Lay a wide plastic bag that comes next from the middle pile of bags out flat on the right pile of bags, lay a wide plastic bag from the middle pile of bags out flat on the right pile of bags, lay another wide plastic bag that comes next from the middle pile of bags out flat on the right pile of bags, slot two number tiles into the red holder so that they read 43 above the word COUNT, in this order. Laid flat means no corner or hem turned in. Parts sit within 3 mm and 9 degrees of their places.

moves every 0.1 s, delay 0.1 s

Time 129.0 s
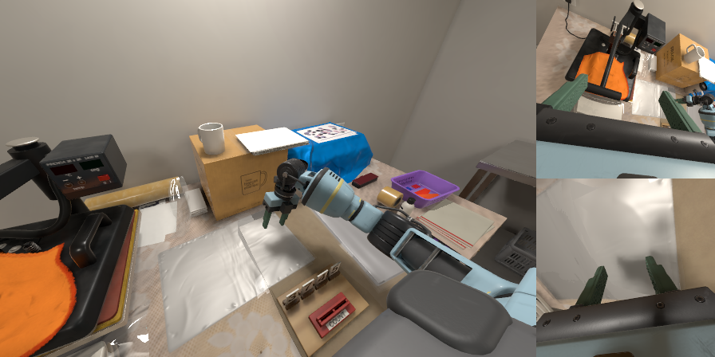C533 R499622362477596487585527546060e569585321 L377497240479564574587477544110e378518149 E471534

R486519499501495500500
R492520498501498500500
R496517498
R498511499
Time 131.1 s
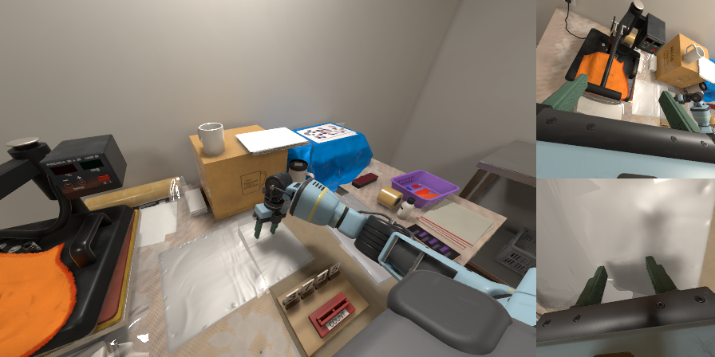C533 R494632362478597487583526550060e565588320 L377497240480564574587477544110e377519149 E471534

R510500506
R508500505500501500500
hold
hold
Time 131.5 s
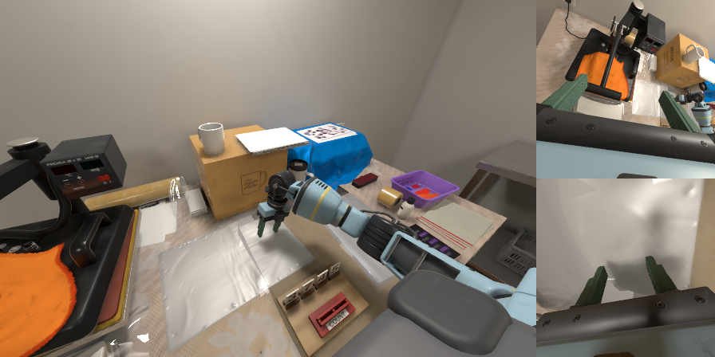C533 R497632363477597487583526549060e566587320 L377497240479564574587477544110e377519149 E471534

R501495501
R505491503
R519493511
R534498519499500500500
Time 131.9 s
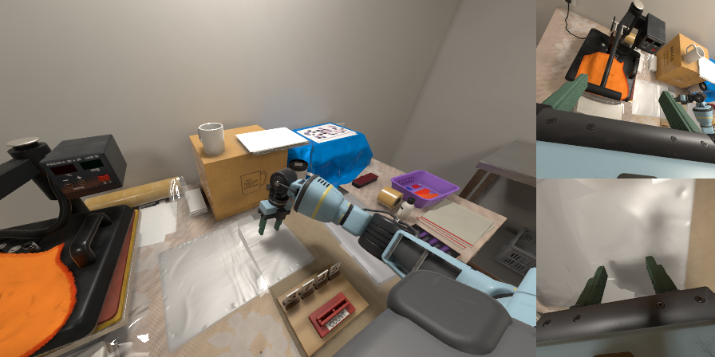C533 R500630365478597487583526550060e568586320 L377497240480564574587477544110e378518149 E471534

R543501523499500501500
R542503522
R529509516
R515515509
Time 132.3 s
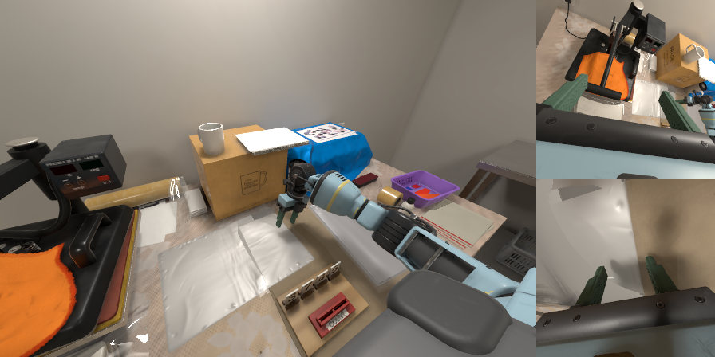C533 R516631374476596486583527549060e575583320 L377497240479564574587477544110e377519149 E471534

R505514503
R500508500500500500500
R499503499
hold
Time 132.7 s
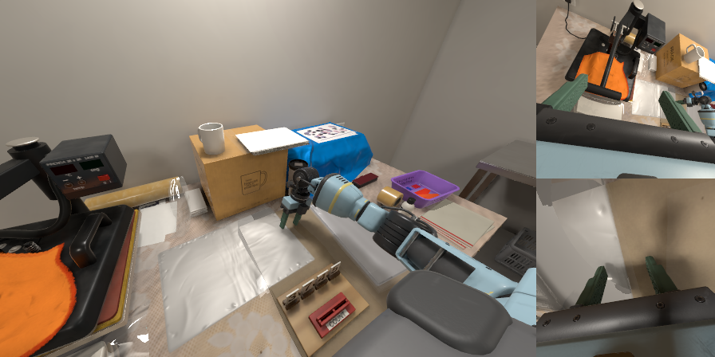C533 R518635375476596486583528549060e575584320 L377497240480564574587477544110e377519149 E471534

hold
R490500494
R482500489499500501500
R486498491495500507500
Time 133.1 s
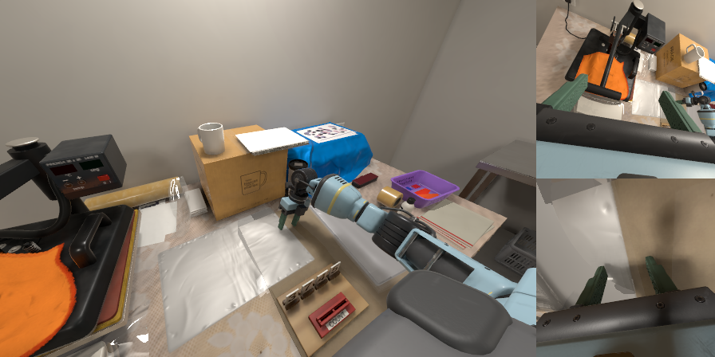C533 R514635372476596486583528549060e574585319 L377497240479564574587477544110e377518149 E471534

R494495497492500513500
R500493500490500516500
R500493500490500517500
R500493500490500517500
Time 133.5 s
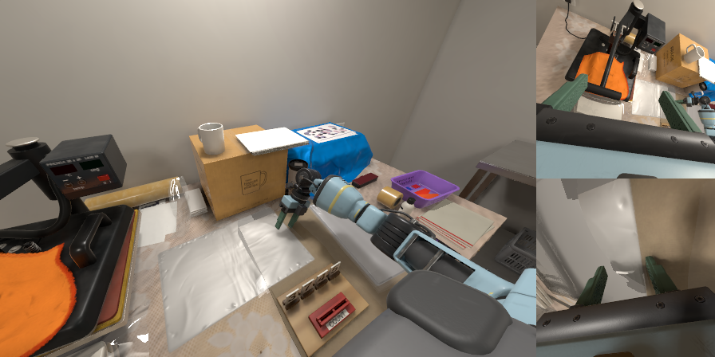C533 R512633372456586473573552544060e574586319 L377497240479564574587477544110e377518149 E471534

R501493501490500516500
R502492501490500516500
R502492501490500516500
R502493501491500515500
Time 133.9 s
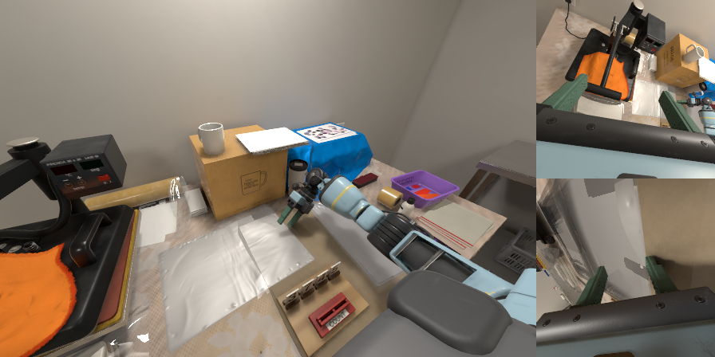C533 R513630372437567462558574535060e571586320 L377497240479564574587477544110e377519149 E471534

R502494502492500513500
R501497501495500508500
hold
hold
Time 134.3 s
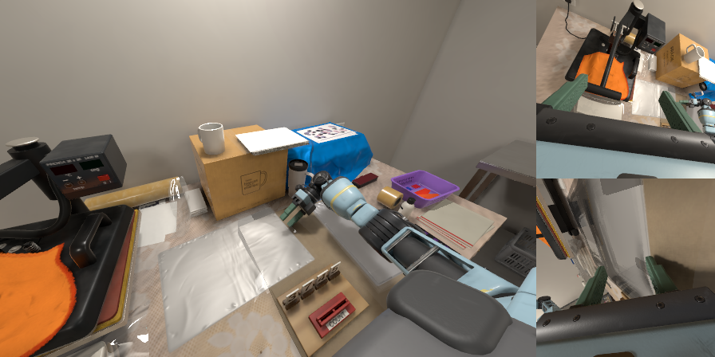C533 R514628372429555457547583529060e568584321 L377497240479564574587477544110e377518149 E471534

R500500500500500499460
R500500500500500499460
R500500500500500500460
R500501500500500500460
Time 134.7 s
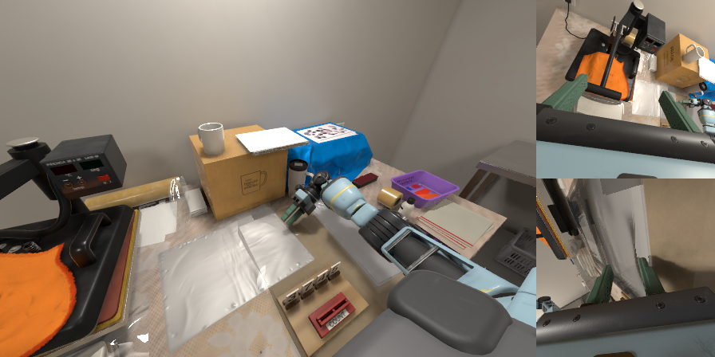C533 R514628372429556457548583529026e568584321 L377497240479564574587477544110e377518149 E471534

hold
hold
hold
hold
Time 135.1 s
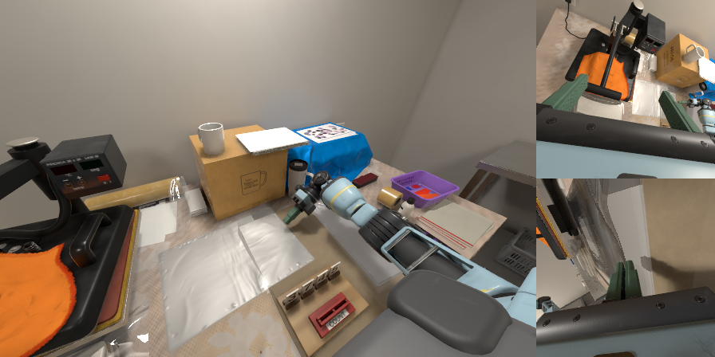C533 R514628372429556457548583529003e567584321 L377497240479564574587477544110e377518149 E471534

hold
hold
hold
hold
R500494500501500498500
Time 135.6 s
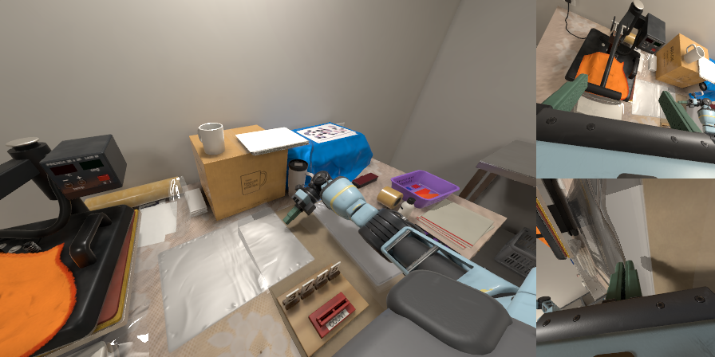C533 R514628372429556457548583529003e567584321 L377497240479564574587477544110e377518149 E471534

R500486500502500496500
R500476500504500494500
R499467499506500492500
R498458499507500488500e514491501
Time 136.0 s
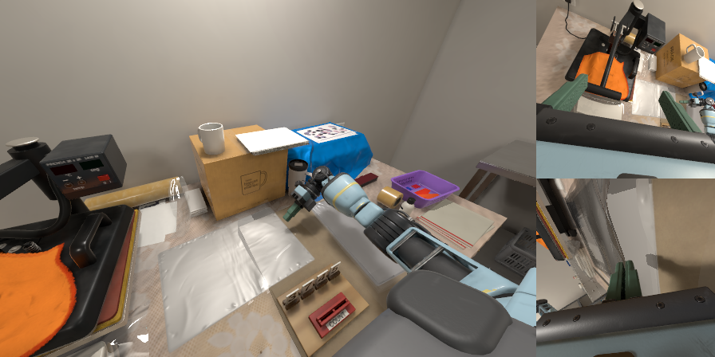C533 R513620372433563460554578532003e574583320 L377497240479564574587477544110e377518149 E471534

R498453499508500486500
R497450498509500486500
R496451498508500487500e503472511
R495450497507500488500e502464513
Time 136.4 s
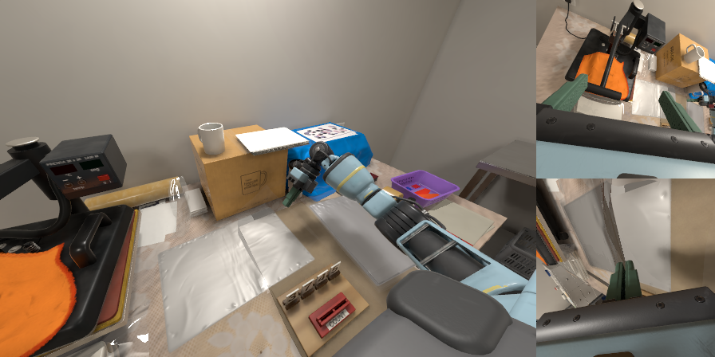C533 R512600371448579469568561541003e577574324 L377497240480564574587477544110e377518149 E471534

R495449497506500489500e502458513
R496449496505500491500e502455511
R498448496504501492500e501454508
R501447496504502494500e502454505
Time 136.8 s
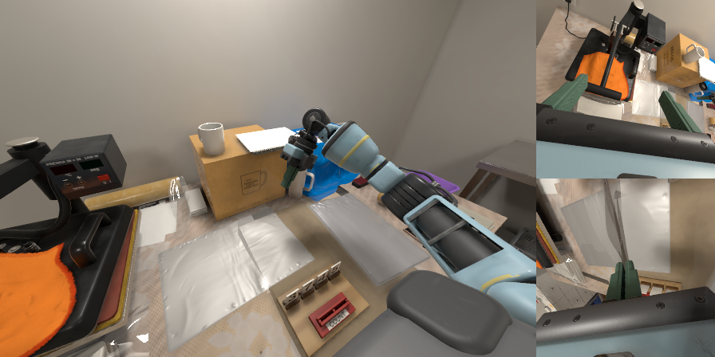C533 R510578370461589476577546545003e578555328 L377497240480564574587477544110e378518149 E471534

R503447496503503495500e502455502
R505447495502504496500e503454499
R507447495502505497500e504457496
R511448494502506498500e506461495
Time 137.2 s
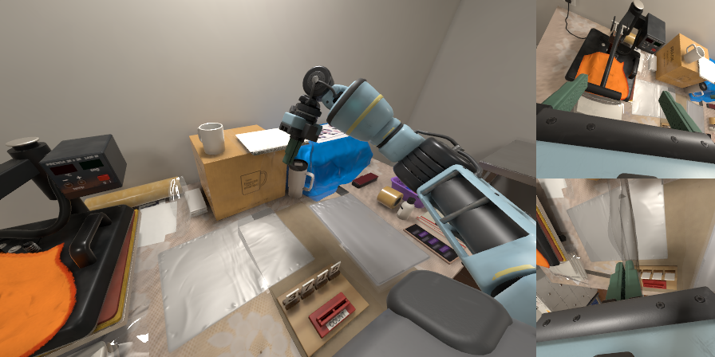C533 R512555368466592482582538542003e579536328 L377497240479564574587477544110e377518149 E471534

R515450492501508498500e507464492
R519451491500510498500e512465488
R521453491500511499500
R522458493500512500500
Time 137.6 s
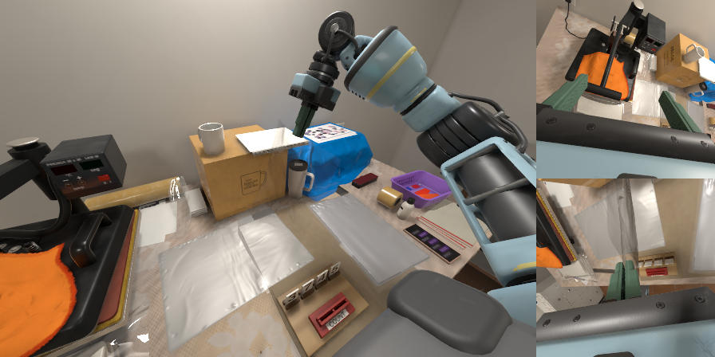C533 R519533364466593488588536532003e583522324 L377497241479564574587477544110e377519149 E471534

R523467496500514500500
R524477500500515500500
R526485503500517500500
R526491505500518500500
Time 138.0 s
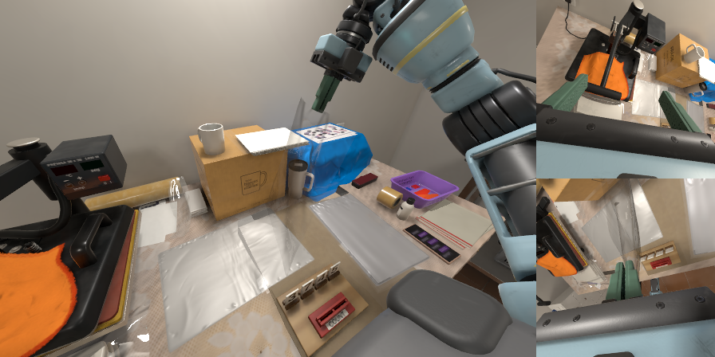C533 R529520363464593495592536512003e589518321 L376497241480564574587477544110e377519149 E471534

R527494507500519500500
R527496508500519501500
R527496508500519501500
R526496509501518500500
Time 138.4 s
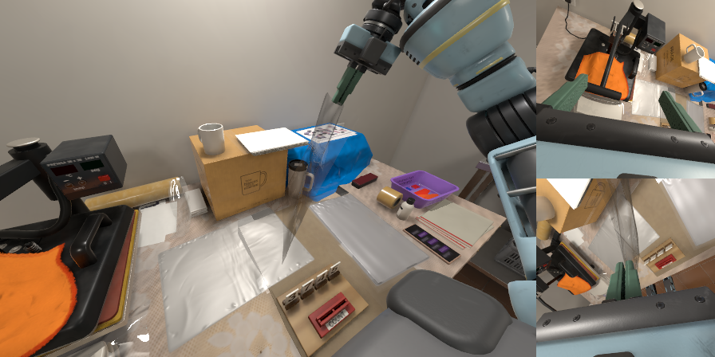C533 R541518365463593505592537485003e596519317 L376497241480564574587477544110e377519149 E471534

R525496511501518500500
R524497513501519500500
R524498514501519501500
R523498516501519501500
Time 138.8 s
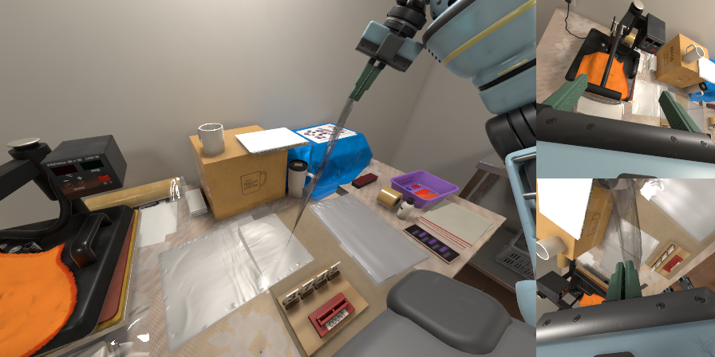C533 R552516370466592516584538461003e601520315 L376497241480564574587477544110e377519149 E471534

R522498517501519501500
R522498517501519501500
R522498518501519501500
R520498520501518501500
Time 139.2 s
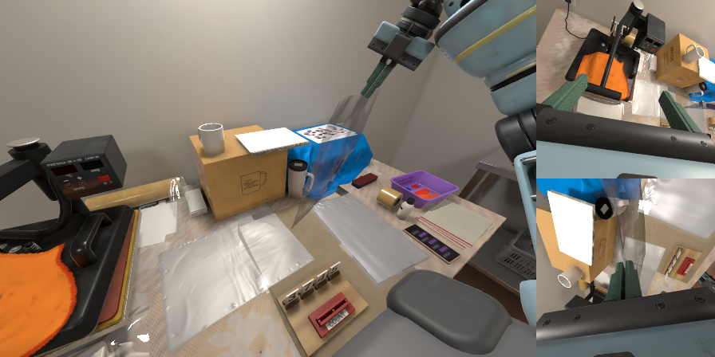C533 R562516377470592526569540439003e602519314 L376497241480564574587477544110e377519149 E471534

R518499524501518500500
R516499530502518500500
R513500534503518501500
R508501536503516501500
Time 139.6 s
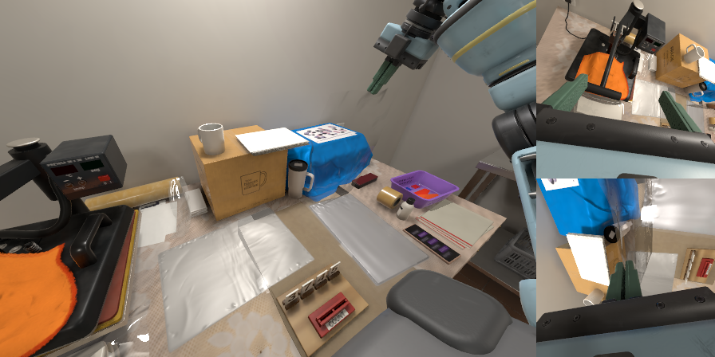C533 R570515389477591535549542424003e598517316 L376497241479564574587477544110e377519149 E471534

R505503537503514501500
R501506533503510501500
R498509527503506501500
R497512519502503501500
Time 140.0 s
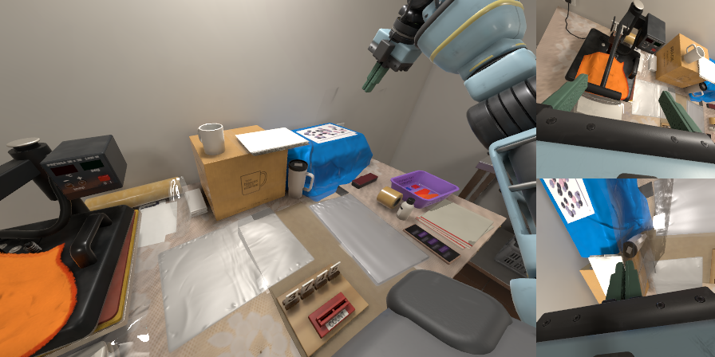C533 R572517403482589542534545418003e588514319 L376497241479564574587477544110e377519149 E471534

R497515511501502500500
R500517502501501500500
R503517493
R508517482501499501500e537518487
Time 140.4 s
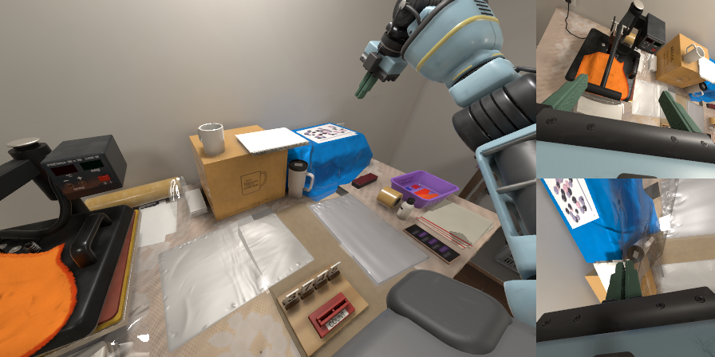C533 R571524407484588544532547418003e593519319 L376497241480564574587477544110e377519149 E471534

R511517472
R515517462500500501500
R517517457501500501500
R518519454
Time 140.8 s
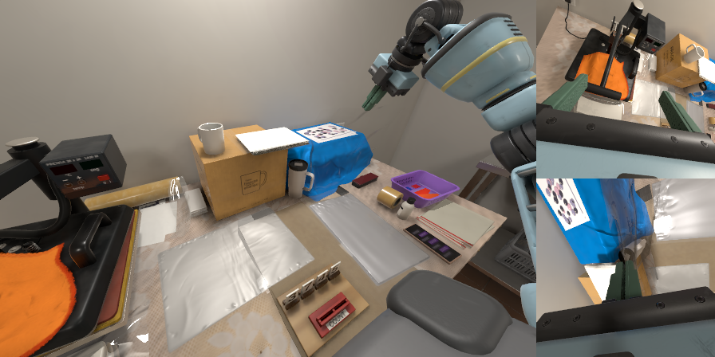C533 R576530394483587546531549419003e612529309 L377497240480564574587477544110e377518149 E471534

R518520454500499501500
R518523455501499502500
R518527456502500502500
R517530458
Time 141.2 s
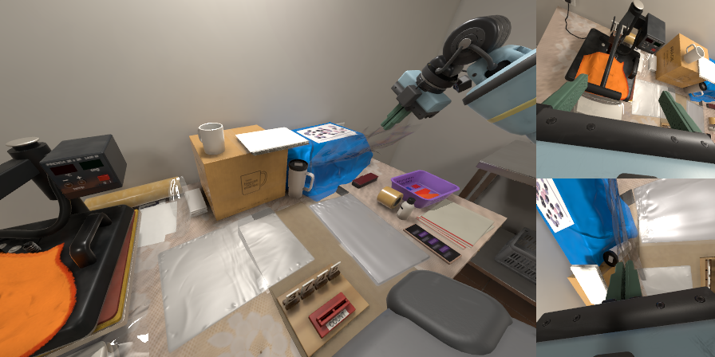C533 R584540374481586548531552420003e627541293 L377497240480564574587477544110e377518149 E471534

R516533460501500501500
R515536463502500501500e520528455 Le500500500
R513539466
R512541469501499501500
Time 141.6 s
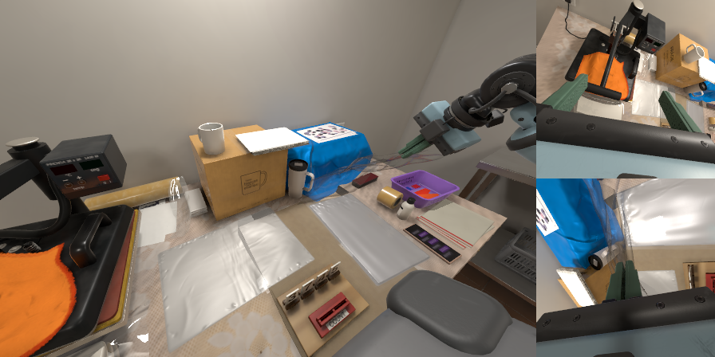C533 R590555357481584551530555422003e636552273 L377497240480564574587477544110e377518149 E471534

R512542471501499501500
R511542473502500501500e505525451
R510542475503500502500e500526453
R509541477504500502500e497525451
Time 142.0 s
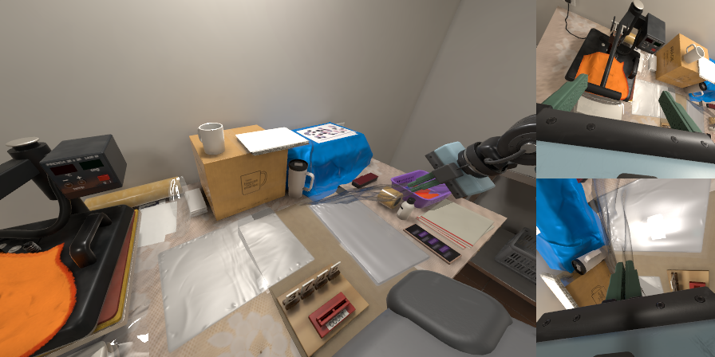C533 R595574345479582553529557423003e638563252 L377497241479564574587477544110e377519149 E471534

R509541477505500502500e493524449
R509539479506500502500e488525452
R508539480506500503500e485523452
R507538481507500503500e487505451
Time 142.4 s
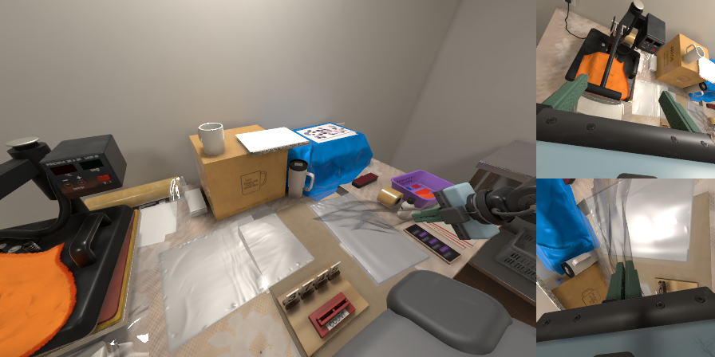C533 R599591336477577560527564428003e634573231 L377497240479564574587477544110e377519149 E471534

R506537482507499503500e494479455
R506534484507499503500e502453467
R506531486507500503500e504450481
R505530488507501503500e503462492
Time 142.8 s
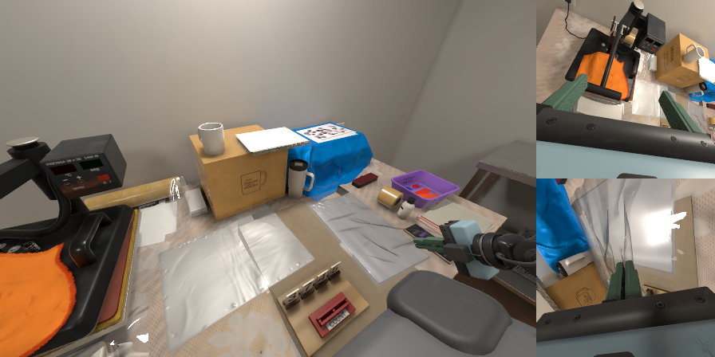C533 R601606328473569567525572436003e633557216 L377496240480564574587477544110e378518149 E471534

R505531489508501504500e501479495
R504528491508500504500e502487502
R502522494507500503500e503492506
R501518497505500502500e509480521
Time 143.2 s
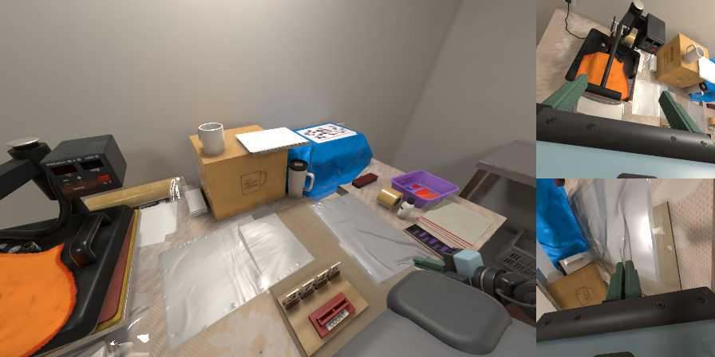C533 R603620324471560575521580444003e634551216 L377497241479564574587477544110e377519149 E471534

R501516498505500502500e515459547
R500515498504500502500e514457561
R501515500504501501500e508482542
R500510501503500501500e503502517
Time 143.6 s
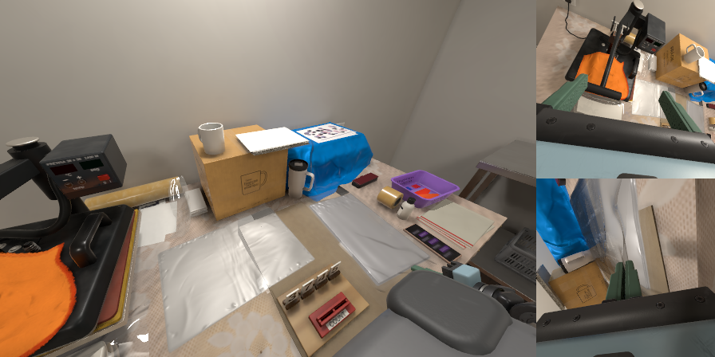C533 R603627323469554578519584449003e639537236 L377497240479564574587477544110e377518149 E471534

R500505502502500501500
R500502501
hold
hold
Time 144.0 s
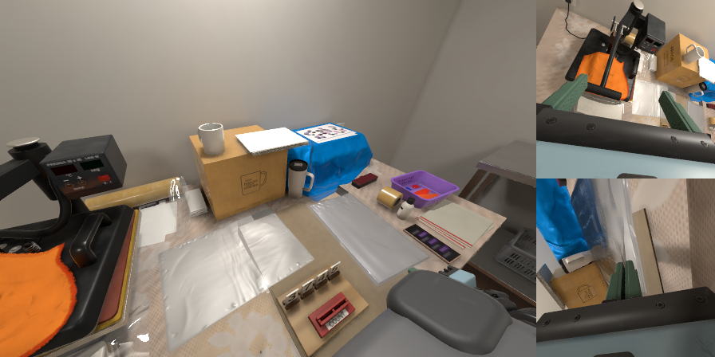C533 R603629323469552580519586452003e640539237 L377497241479564574587477544110e377519149 E471534

hold
hold
R499500500500500500520
hold
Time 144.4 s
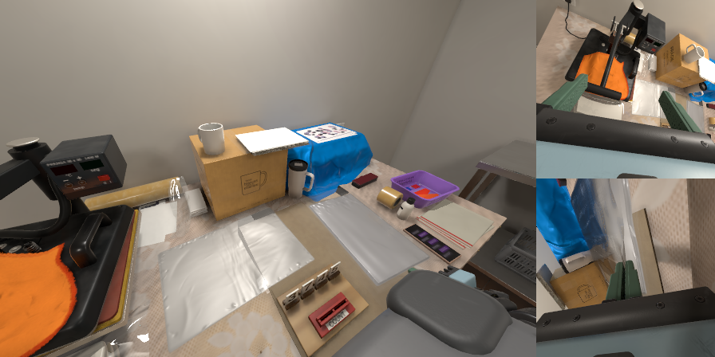C533 R603629323469552580519586452009e640539237 L377497241479564574587477544110e377519149 E471534

hold
hold
R501500499
R502500495
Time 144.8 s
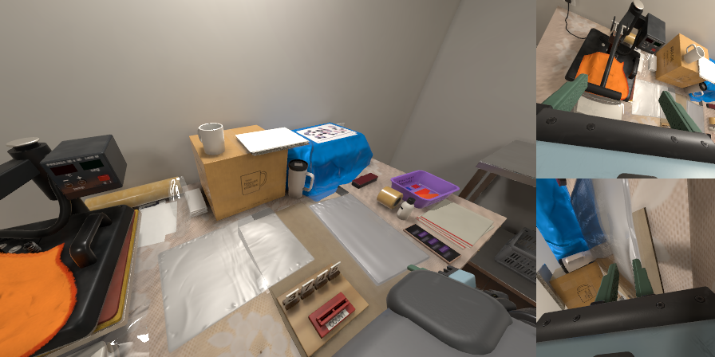C533 R603629323469552580519586452023e640539237 L377497241479564574587477544110e377519149 E471534

R504499491
R506495485
R506488484498500500503
R504477489496500498500
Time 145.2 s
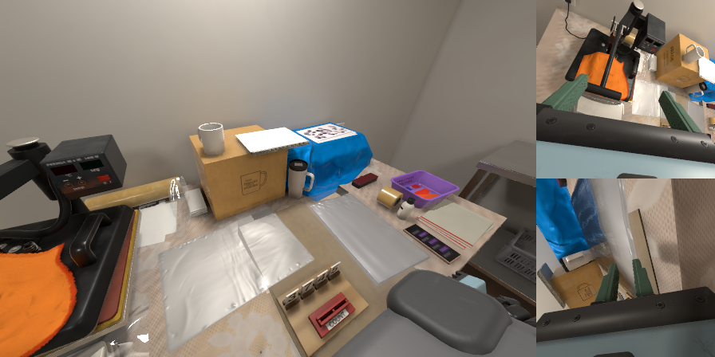C533 R605627318469553579519585451023e638533235 L377497241479564574587477544110e377519149 E471534

R498470498494498497509e492460501
R490472509492496495500e492461515
R482479519490493494508e493467529
R476487525489490493500e493471545
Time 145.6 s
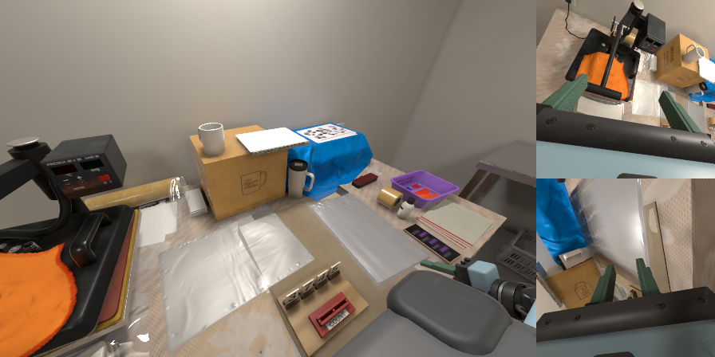C533 R602614321469564570528577442040e635517240 L377497240479564574587477544110e378518149 E471534

R473494528489489493507e491474557
R473497527490490493500e486477559
R474497526491490493507e480478556
R475496525491490493500e475479553
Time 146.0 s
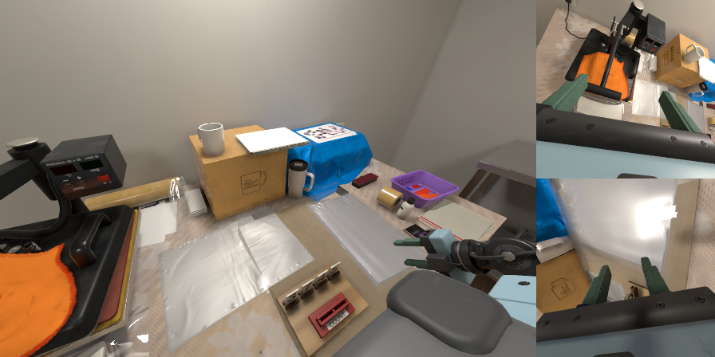C533 R590612332467577554545563437054e629506265 L377497241479564574587477544110e377518149 E471534

R476496525491491494500
R476496526491491494506
R474496528490489493500
R471496529490487492500
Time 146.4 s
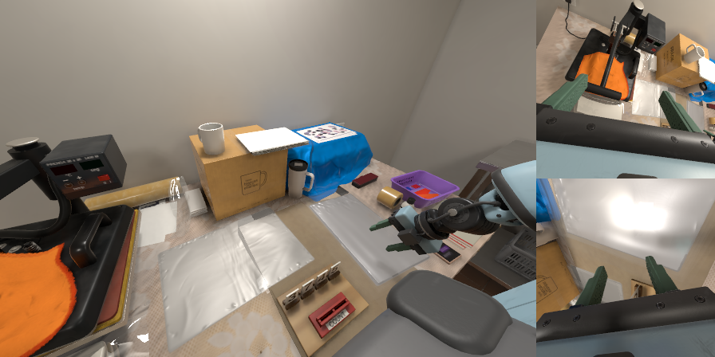C533 R580611344468587537560548437060e617500285 L377497240479564574587477544110e377518149 E471534

R468497525492486493500
R465500519494485495500
R464502513497484497500
R463504508499482498500
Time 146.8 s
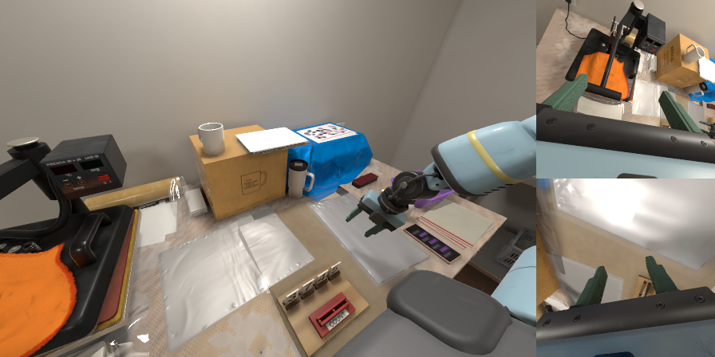C533 R565611353470593521577537448060e606500299 L377497240479564574587477544110e377518149 E471534

R462506506500482498500
R462506506500482498500
R462506506500482499500
R462506506500481499500
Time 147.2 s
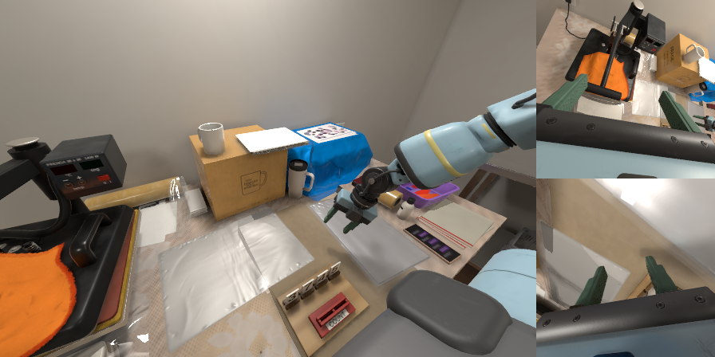C533 R548613355468594511590534471060e599505309 L377497240479564574587477544110e378518149 E471534

R463506506500481499500
R462506505500482499500
R462506505501482498500
R463506506501482498500
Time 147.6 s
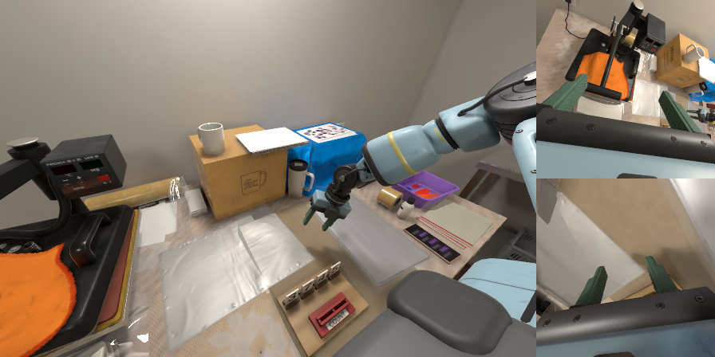C533 R531616358469595503595531498060e588511318 L377497240479564574587477544110e377518149 E471534

R463506507500482499500
R463507506500482499500
R463507506500482499500e475521515
R463506506500481498500e478526514
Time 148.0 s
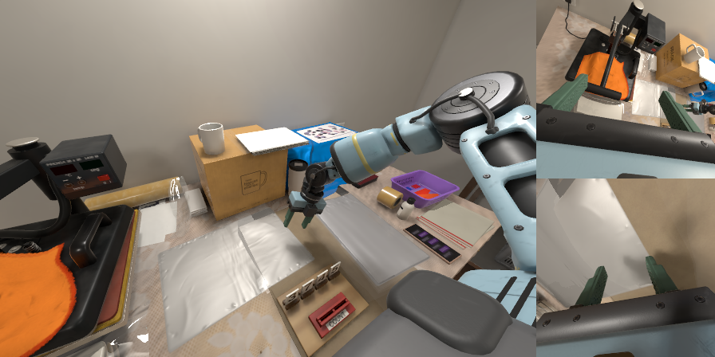C533 R515619360472596494593529524060e576518325 L377497240479564574587477544110e377518149 E471534

R464506506500482498500e478529513
R466508505500484499500e476527511
R472513503500487499500e475523508 Le500500500
R479516502500491499500
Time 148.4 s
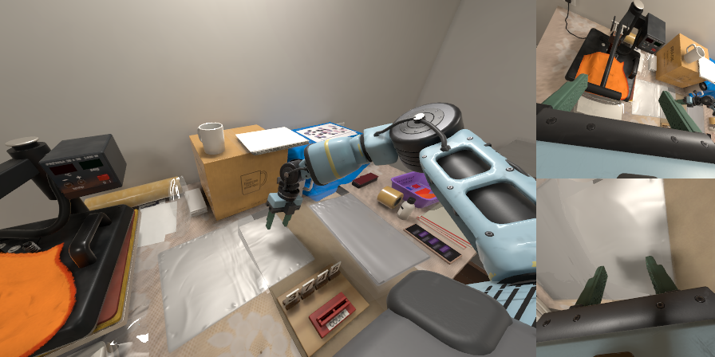C533 R500623362477597487585526546060e566530330 L377497240479564574587477544110e378518149 E471534

R487519500500495500500
R493520497
R496515498
R498510499
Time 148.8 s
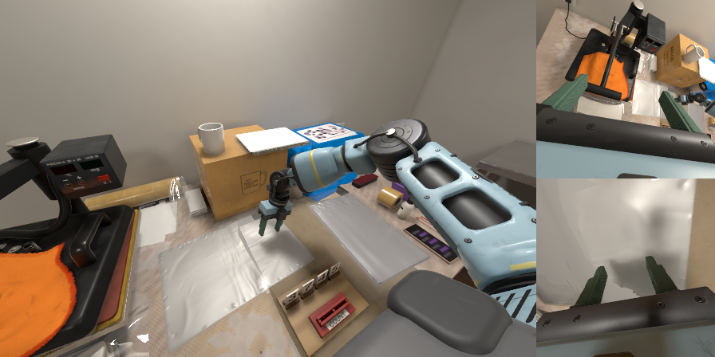C533 R496631362478597486583526550060e560536331 L377497240479564574587477544110e377518149 E471534

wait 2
R500500500
hold
R500501500
R500503500
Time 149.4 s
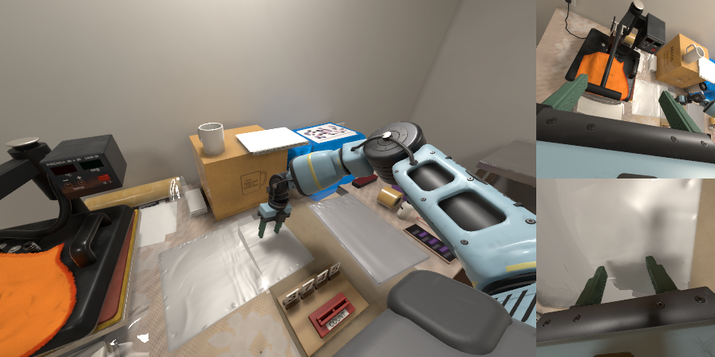C533 R496632362478597486583526549060e560536331 L377497240479564574587477544110e377518149 E471534

R500505500
R500506500
R500500500
hold
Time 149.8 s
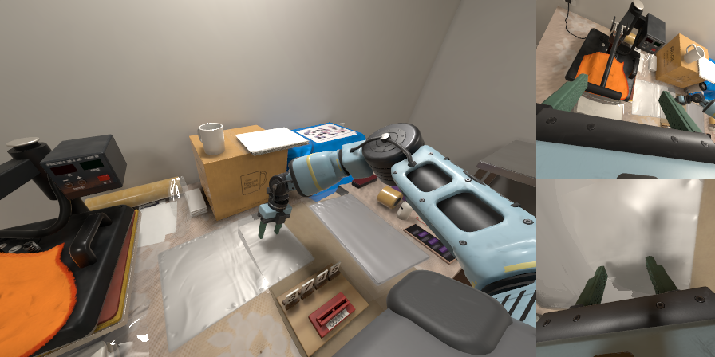C533 R496633362478597487583526549060e559537332 L377497240479564574587477544110e377519149 E471534

hold
R500500500
hold
hold
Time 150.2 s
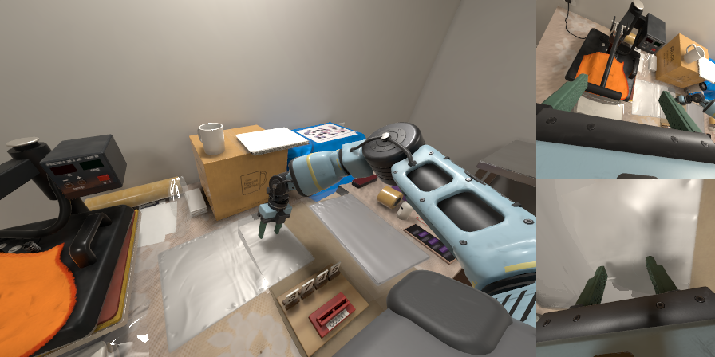C533 R496632362478597486583526549060e560536331 L377497240480564574587477544110e377518149 E471534

hold
R501500501501500500500
R507500504
R512501507
R509501505
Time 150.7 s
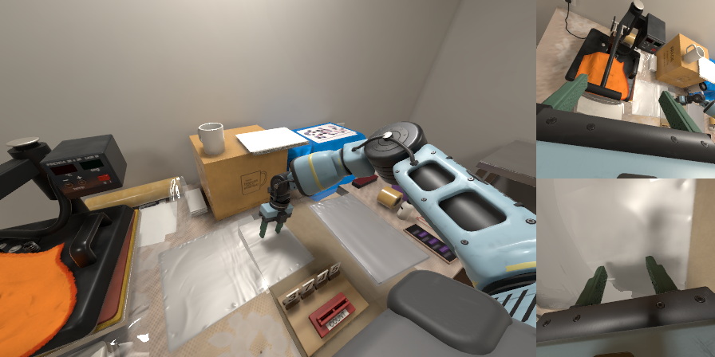C533 R498633363478597487583525550060e561536331 L377497240480564574587477544110e378518149 E471534

R503500502
hold
hold
hold
R501495500
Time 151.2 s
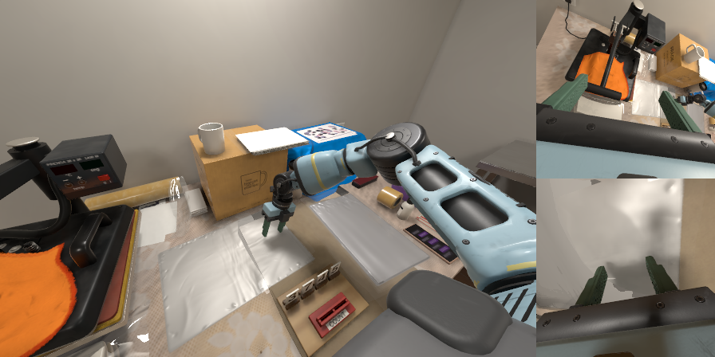C533 R499632364478597487583526550060e562536331 L377497240479564574587477544110e377518149 E471534

R503491503
R513493513
R524499523
R529502528500500499500
